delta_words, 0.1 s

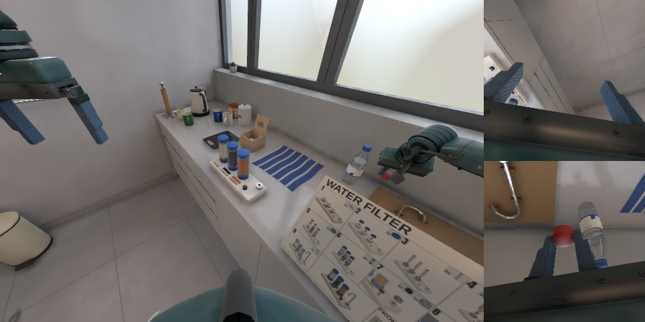R 512 381 417, 29 87 41, -83 2 55, 27. L -321 147 260, 0 100 0, -100 0 -1, 110. Base. Camera 601, 0 62 79, 100 0 0

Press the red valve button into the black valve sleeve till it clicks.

R left 52 up 21 away 11 ccw 4 close 11 L right 0
